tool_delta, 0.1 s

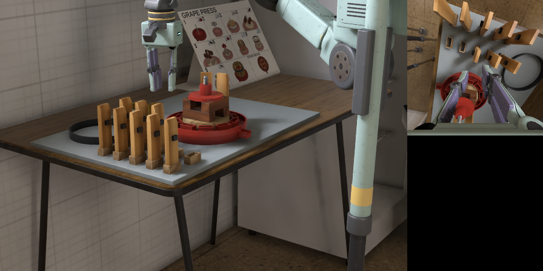R -99 372 1592, 0 100 0, -94 0 35, 28. Camera 554, 0 30 95, 100 1 0

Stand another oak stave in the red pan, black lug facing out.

R529503513499501529500
